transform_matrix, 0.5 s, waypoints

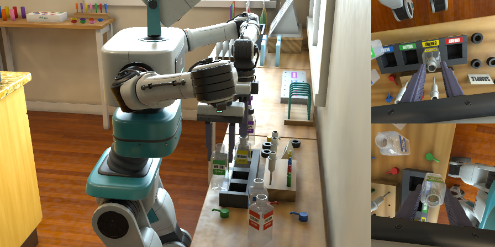R 277 -138 155, 0 0 -100, -100 8 0, 49. L 342 38 172, 3 0 -100, 6 100 0, 34. Base. Camera 350 -1473 815, -12 92 -38, 99 12 -2
right matrix: -0.076 -0.997 0.000 0.277 -0.997 0.076 0.000 -0.138 0.000 0.000 -1.000 0.155; gripper: 0.049
left matrix: -0.998 0.060 0.029 0.342 0.060 0.998 -0.002 0.038 -0.029 0.000 -1.000 0.172; gripper: 0.034
base: 0.000 0.000 0.000

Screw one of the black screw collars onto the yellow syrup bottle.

right matrix: -0.076 -0.997 0.000 0.310 -0.997 0.076 0.000 -0.083 0.000 0.000 -1.000 0.155; gripper: 0.044
left matrix: -0.923 -0.384 0.015 0.333 -0.384 0.923 -0.005 0.121 -0.012 -0.010 -1.000 0.165; gripper: 0.063
